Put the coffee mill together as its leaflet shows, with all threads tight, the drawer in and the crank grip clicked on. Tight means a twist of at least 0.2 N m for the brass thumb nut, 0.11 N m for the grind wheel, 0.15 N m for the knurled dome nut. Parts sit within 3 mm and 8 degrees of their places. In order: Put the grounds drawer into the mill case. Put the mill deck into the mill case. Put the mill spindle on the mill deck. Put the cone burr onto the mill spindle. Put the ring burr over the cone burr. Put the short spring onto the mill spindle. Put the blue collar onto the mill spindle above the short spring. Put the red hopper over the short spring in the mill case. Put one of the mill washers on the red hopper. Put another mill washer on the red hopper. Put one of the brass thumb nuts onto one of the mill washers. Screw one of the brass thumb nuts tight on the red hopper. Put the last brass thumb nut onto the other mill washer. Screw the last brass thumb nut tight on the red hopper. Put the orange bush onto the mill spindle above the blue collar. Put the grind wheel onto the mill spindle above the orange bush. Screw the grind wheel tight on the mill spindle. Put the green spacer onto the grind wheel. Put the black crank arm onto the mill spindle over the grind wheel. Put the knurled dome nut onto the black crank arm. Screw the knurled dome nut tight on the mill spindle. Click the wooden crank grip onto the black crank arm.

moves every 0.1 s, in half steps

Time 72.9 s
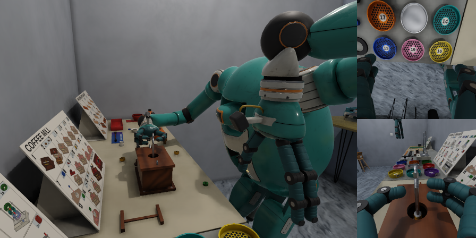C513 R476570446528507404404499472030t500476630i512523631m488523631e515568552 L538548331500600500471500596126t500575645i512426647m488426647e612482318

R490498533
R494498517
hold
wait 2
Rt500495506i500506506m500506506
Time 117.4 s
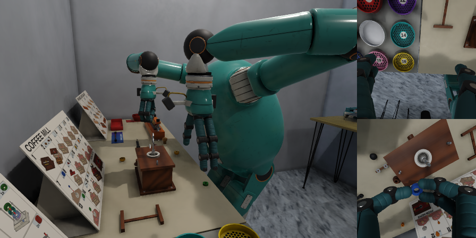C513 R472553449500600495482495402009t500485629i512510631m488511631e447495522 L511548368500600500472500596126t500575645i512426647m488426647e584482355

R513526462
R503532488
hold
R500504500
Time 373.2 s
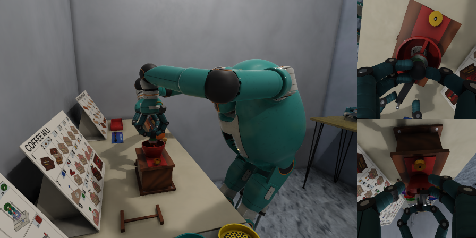C513 R468567467518579441596499528038t500472645i512527646m488527646e481533571 L477564444505600503414506449015t500520630i512487631m488487631e528511391

L498502500500608500500
L498502500500608502500
L498500501500608502500
L498500501500608500500
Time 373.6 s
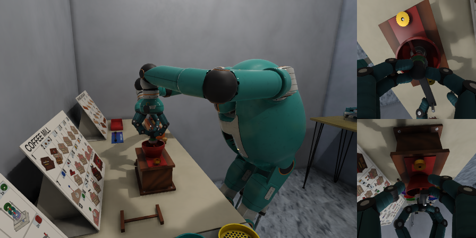C513 R468567467518579441596500528038t500472645i512527646m488527646e481533571 L477564444505600499404505527015t500520630i512487631m488487631e527511392

L498502501500606500500
L498502501500606502500
L497502503500608502500
L497502503500600500500
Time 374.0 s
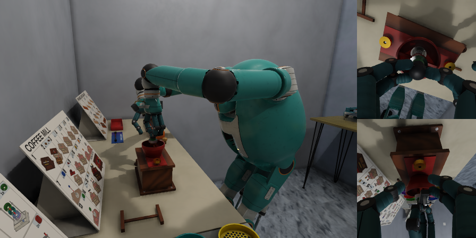C513 R468567467518579441596500528038t500472645i512527646m488528646e481533571 L477564444503600495452505588015t500520630i512487632m488487631e526511392

L499502504500564500500
hold
Rm500498500
hold
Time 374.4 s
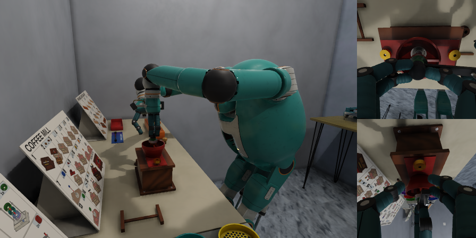C513 R468567467518579441596499528038t500472645i512527646m488528647e481533571 L476564444501600495478506597015t500520630i512487632m488487631e527511392

L499502504500508500500
Rm500497500 L499502504500544500500
L499502504500584500500
L499502504500602500500
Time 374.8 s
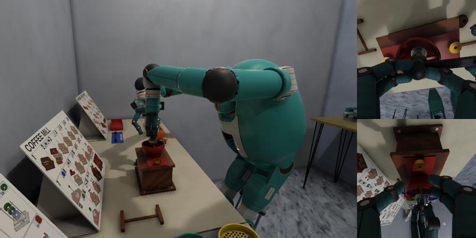C513 R468567467518579441596499528038t500472645i512527646m488528647e481533571 L476564444499600494510506599015t500520630i512487632m488487631e527511391

L499502504500598498500t500480487i500520486m500519487
Rm500496500 L499500504502560499500
L501500504502522500500
hold
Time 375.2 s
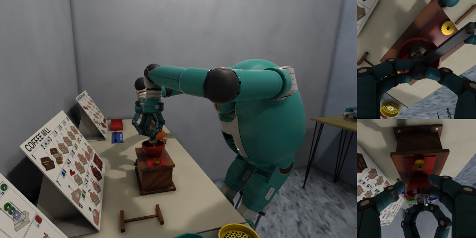C513 R468567467518579441596499528038t500472645i512527646m488528647e481533571 L476564444497600495553505584015t500520630i512487632m488487631e528511390

Rm500496499 L501500502500502500500
hold
hold
L501500504500544498500
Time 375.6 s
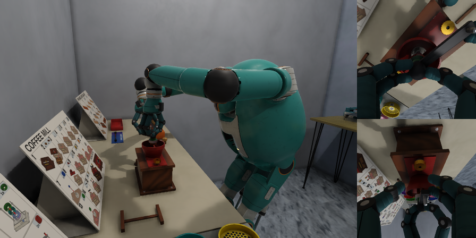C513 R468567467518579441596499528038t500472645i512527646m488527647e481533571 L476564444497600495554506584015t500520630i512487632m488487631e528511390

L501500504500588498500
L501500502500604500500e506494491
Rm500496498 L501500502500598500500
L501500502500562498500
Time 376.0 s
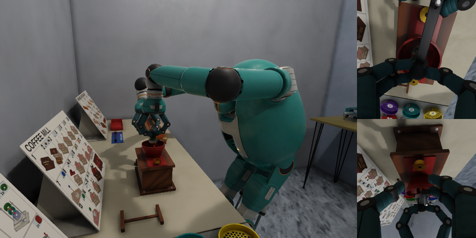C513 R468567467518579441596499528038t500472645i512527646m488528647e481533571 L476564444495600498595506531015t500520630i512487632m488487631e529510389

hold
hold
hold
Rt500496500i500504500m500499499 Lt500489495i500511494m500510494
Rm500500499 Lt500500499i500501500m500501500
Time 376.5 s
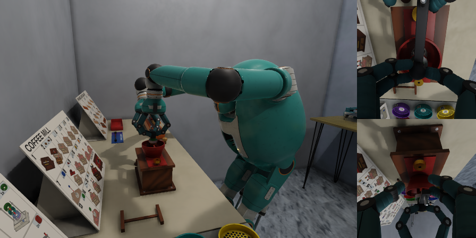C513 R468567466518579441596500528040t500471645i512527646m488529646e481533571 L476564444495600498597505522015t500520630i512487632m488487631e529510389

Rm500500499 Lt500502500i500499500m500499500
Ri500502500 Lt500503500i500497500m500497500
Rm500501500 Lt500503500i500496500m500496500
Rm500502501 Lt500507499i500490499m500490499
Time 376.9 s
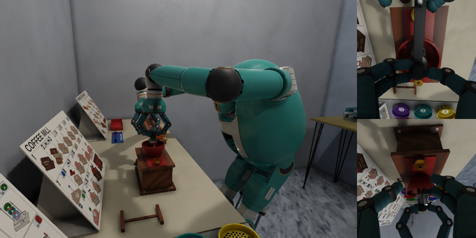C513 R468567467518579441596500528045t500468645i512531646m488529646e481533571 L476564444495600499598505522021t500523630i512484632m488485632e529510389

Lt500505500i500490499m500489499
Lt500502500i500493499m500492499
hold
Lt500499500m500499500
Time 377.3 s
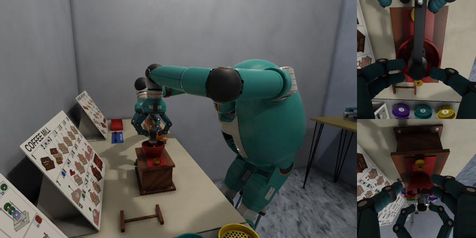C513 R468567467518579441596500528046t500468645i512531646m488531646e481533571 L476564444495600499598505522035t500527630i512475631m488475631e529510389

hold
hold
R502490509 L502486499
R504472526 L505458495
R504458544502500500500 L526446478
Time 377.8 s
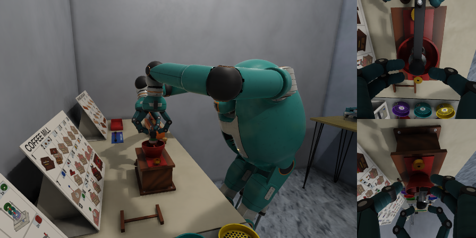C513 R468564469518579441596499528046t500468645i512531646m488531646e481531573 L477560444495600499597505522035t500527630i512475631m488475631e529508388

R500456558504502499500 L560460449
R505476573512504501500 L583476428500500498500
R515510592522508503500 L594484418
R522534604528510505500e526472572 L596488418501502496500
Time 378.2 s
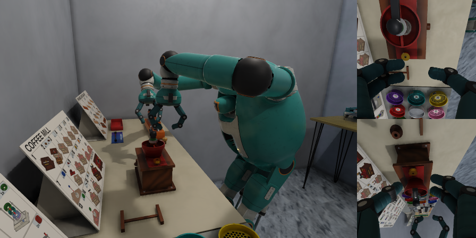C513 R469560485514584448597499524046t500468645i512531646m488531646e484526585 L493553430495600499598505522035t500527630i512475631m488475631e545504375

R523540609530510505500 L596488420
R523540607530510505500 L596488418501500496500
R523542607530510503500 L594490418
R523540607531510501500 L594490418499500496500
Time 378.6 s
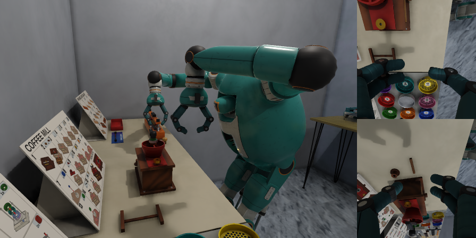C513 R474569509507594467599498516046t500468645i512531646m488531646e491520600 L513551412497600500598503521035t500527630i512475631m488475631e573498364

R523542607533510502500 L596488418499500496500
R523542607531510501500 L593488422501500496500
R523540607531510501500 L589488423501500496500
R520544595529508501500 L573490436
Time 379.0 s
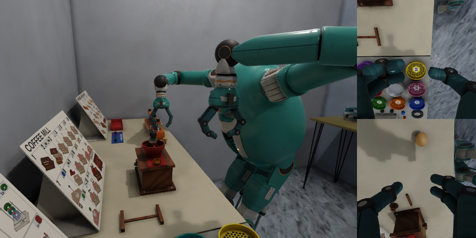C513 R479578533504599488600497508046t500468645i512531646m488531646e499515611 L534548395499600500598501521035t500527630i512475631m488475631e604486366

R516556578523508499500 L555494452e575470531
R509556549515506499500 L531496473
R503550521508502500500 L513498489500500498500
R501534504 L503500497
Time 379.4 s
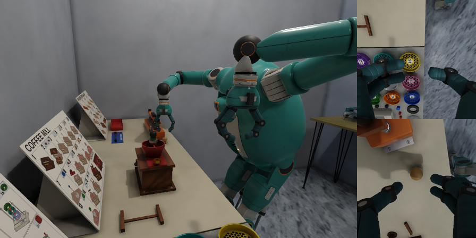C513 R482589546504600500600496503046t500468645i512531646m488531646e503517615 L542547388499600500598501521035t500527630i512475631m488475631e615482371

R500516500
hold
hold
R500524500500498500500e497508495
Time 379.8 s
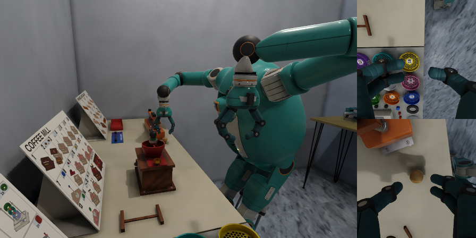C513 R482591546504600501600496504046t500468645i512531646m488531646e503518615 L542547388500600500598500521035t500527630i512475631m488475631e615482371

R499548498e494518492
R499554498e496526493
R500544500
R500524502
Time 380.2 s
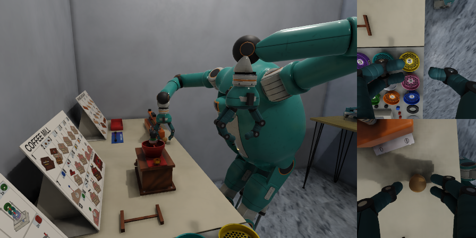C513 R481601545504600501600496504046t500468645i512531646m488531646e502522613 L542547388500600500598500521035t500527630i512475631m488475631e615482370

R502508500
hold
hold
Rt500504500i500496500m500496500
Rt500505500i500495500m500495500
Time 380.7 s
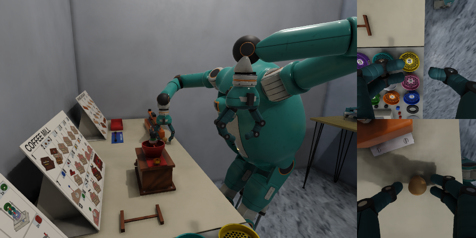C513 R482602545504600501600496504044t500469645i512530646m488530646e502523613 L542547388500600500598500521035t500527630i512475631m488475631e615482370

Rt500505500i500495500m500495500
Rt500505500i500495500m500495500
Rt500505500i500495500m500495500
Rt500505500i500495500m500495500
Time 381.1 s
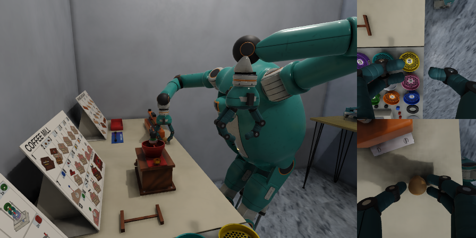C513 R482602545504600501600496504031t500475645i512524646m488524646e502523613 L542547388500600500598500521035t500527630i512475631m488475631e615482370

Rt500505500i500495500m500495500
Rt500505500i500495500m500495500
Rt500505500i500495500m500495500
Rt500502499i500499499m500499499
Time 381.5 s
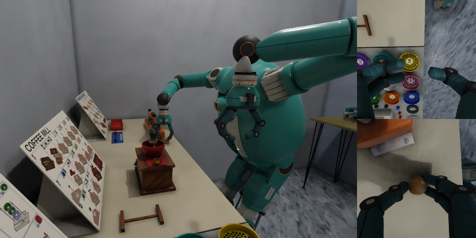C513 R482602545504600501600496504023t500479646i512520647m488520647e502523613 L542547388500600500598500521035t500527630i512475631m488475631e615482370

Rt500507497i500496498m500496498
Rt500512495i500492497m500492497
R500496498t500513495i500490497m500490497
R499470494
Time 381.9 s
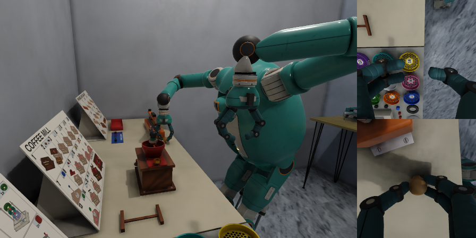C513 R482601545504600501600496504021t500481645i512519646m488519646e502523613 L542547388500600500598500521035t500527630i512475631m488475631e615482370

R498442483
R494430449500498500500
R492426416500496500500
R490428397500494498500
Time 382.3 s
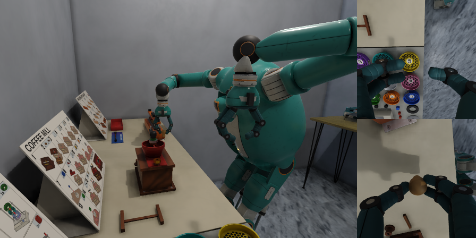C513 R480586532504600501600496507021t500481645i512519646m488519646e496521607 L542547388500600500598500521035t500527630i512475631m488475631e615482370

R487430392500494498500
R488432390500494500500
R490430390500494500500
R489432392500494500500
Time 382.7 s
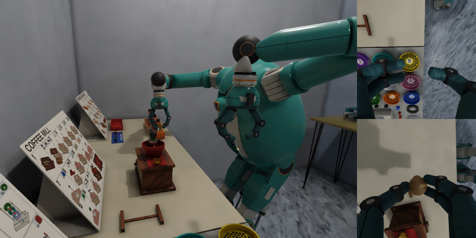C513 R478571508504600501599496511021t500481645i512519646m488519646e483521585 L542547388500600500598500521035t500527630i512475631m488475631e615482370

R490432390500494500500
R490432390500494500500e472454388
R490430390500494502500e481434390
R489430392498494501500e493436393
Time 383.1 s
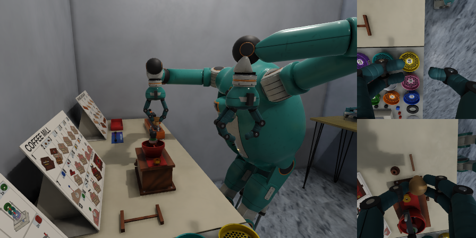C513 R475556484504600502599496516021t500481645i512519646m488519646e477512560 L542547388500600500598500521035t500527630i512475631m488475631e615482370

R489432392498494500500e505432396
R489438394500496500500e514438392
R489450401500496502500e521458398
R493490435e514490435
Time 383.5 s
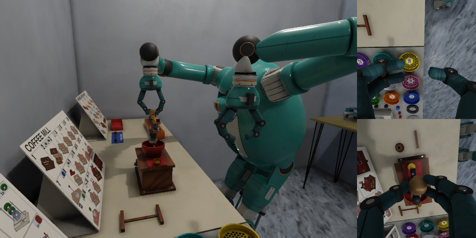C513 R473544462504600502598496519021t500481645i512519646m488519646e479500536 L542547388500600500598500521035t500527630i512475631m488475631e615482370

R496526472498498501500e504510476
R497530495
hold
hold
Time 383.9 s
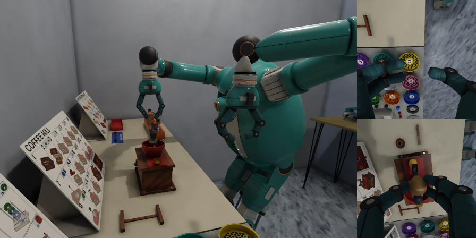C513 R473548461503600501598496520021t500481645i512519646m488519646e480501533 L542547388500600500598500521035t500527630i512475631m488475631e615482371

hold
R495512513499500498500
R490522524499500496500
R489524518
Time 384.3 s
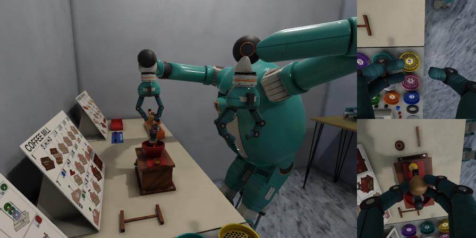C513 R472551464505600501598495520021t500481645i512519646m488519646e479503536 L542547388500600500598500521035t500527630i512475631m488475631e615482370

R496520507
R500520502
R500520500
hold
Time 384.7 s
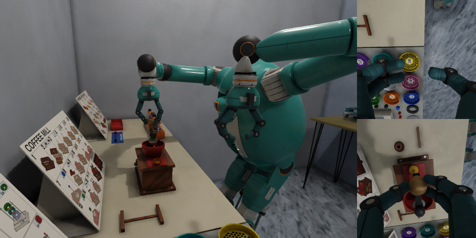C513 R471556464505600501598495520021t500481645i512519646m488519646e478506537 L542547388500600500598500521035t500527630i512475631m488475631e615482370

R500504500
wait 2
R500506500t500520491i500484494m500484494
R500510500t500530484i500476490m500476490
R500512500t500531483i500475489m500475489
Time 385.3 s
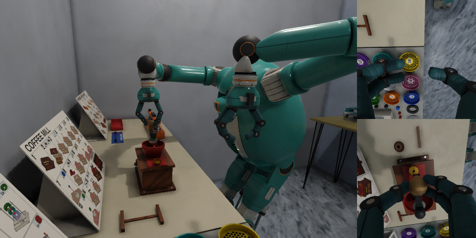C513 R471556464505600501598495520019t500482644i512519646m488518646e478507537 L542547388500600500598500521035t500527630i512475631m488475631e615482371

R500514500i500474489m500475489
R500518500
R500520500
R500520500500500498500
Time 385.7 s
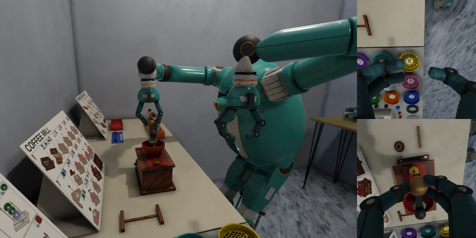C513 R471557464505600500598495520019t500483644i512519646m488518646e478507538 L542547388500600500598500521035t500527630i512475631m488475631e615482370

hold
hold
R500510498
R500500498
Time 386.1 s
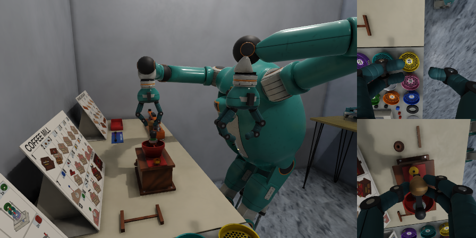C513 R471557464506600500598494520019t500483644i512519646m488518646e478507538 L542547388500600500598500521035t500527630i512475631m488475631e615482370

R500492498
R500486500
hold
R500492502
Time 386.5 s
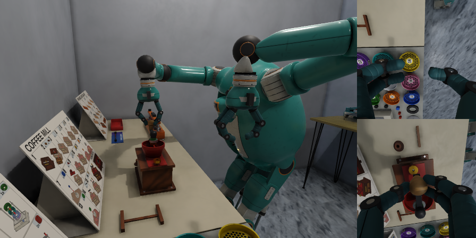C513 R471556464506600501598494520019t500483644i512518646m488518646e478507537 L542547388500600500598500521035t500527630i512475631m488475631e615482371

R500492502
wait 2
R500496502
R500500502
R496502501500494500500
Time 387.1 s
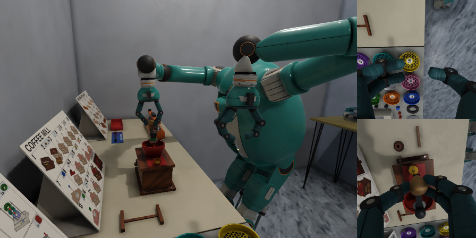C513 R471556464506600501598494520019t500483644i512519646m488518646e478507537 L542547388500600500598500521035t500527630i512475631m488475631e615482371

R492500500500488500500
R494500501500490500500
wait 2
Rt500526487i500478491m500478491
Rt500512496i500491497m500491497
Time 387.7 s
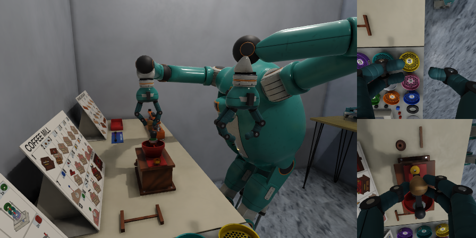C513 R470556464506600501596494526019t500483644i512519646m488518646e479507537 L542547388500600500598500521035t500527630i512475631m488475631e615482371

Rt500499500i500501500m500501500
Rt500498500i500502500m500502500
Rt500498500i500503500m500503500
Rt500497500i500503500m500503500
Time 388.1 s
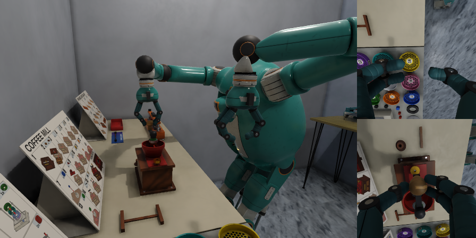C513 R470556464506600501596494526025t500479645i512521646m488521646e479507537 L542547388500600500598500521035t500527630i512475631m488475631e615482371

Rt500489500i500510500m500511500
Rt500489500
R499500498i500507500
Rt500496501
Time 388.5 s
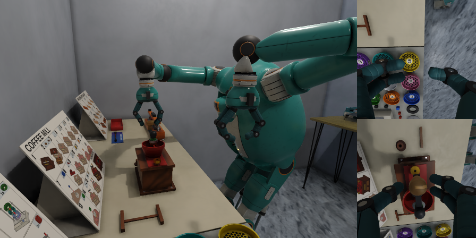C513 R470556464506600501596494526045t500469645i512530646m488531647e479507537 L542547388500600500598500521035t500527630i512475631m488475631e615482371

R500498500i500502500m500501500
R502480500
R501456502
R504444519
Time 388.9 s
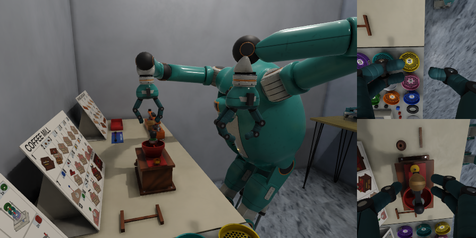C513 R470551464506600501596494526048t500467646i512532646m488532646e479505536 L542547388500600500598500521035t500527630i512475631m488475631e615482371

R510448544500500502500e495468544
R518468577
R522490602500500502500
R526506613
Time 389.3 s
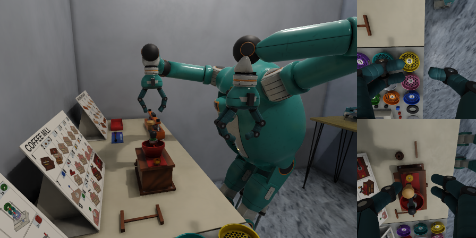C513 R474544479504600500597496526048t500467646i512532646m488532646e477501552 L542547388500600500598500521035t500527630i512475631m488475631e615482370

R526506613500500502500
R526506613e517496615
R527506616502500500500
R527508616502500500500
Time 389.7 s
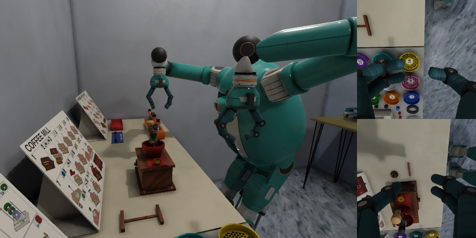C513 R479545504502600500597498526048t500467646i512532646m488532646e481501578 L542547388500600501598500521035t500527630i512475631m488475631e615482371

R526508613501500502500
R525506609
R525504601502500500500
R520504579502500500500
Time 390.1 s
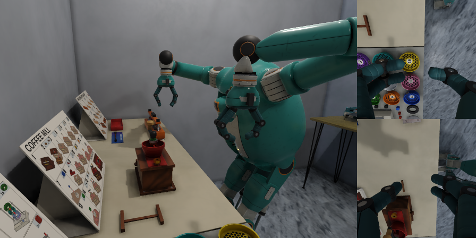C513 R485547528500600500597500526048t500467646i512532646m488532646e492499601 L542547388500600500598500521035t500527630i512475631m488475631e615482371

R511504554
R505502530
R502500509500500500500
hold
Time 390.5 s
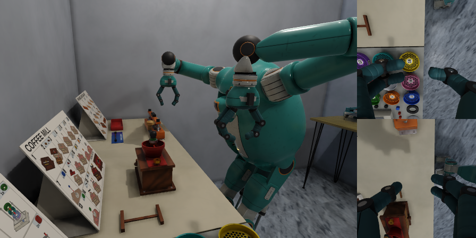C513 R487547535500600500597500526048t500467646i512532646m488532646e499498609 L542547388500600500598500521035t500527630i512475631m488475631e615482371

hold
hold
hold
hold
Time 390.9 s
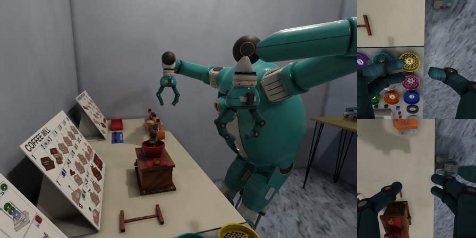C513 R487547535500600500597500526048t500467646i512532646m488532646e499498609 L542547388500600500598500521035t500527630i512475631m488475631e615482371

hold
hold
hold
hold
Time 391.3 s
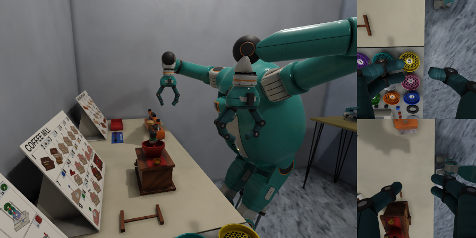C513 R487547535500600500597500526048t500467646i512532646m488532646e499498609 L542547388500600500598500521035t500527630i512475631m488475631e615482371

done
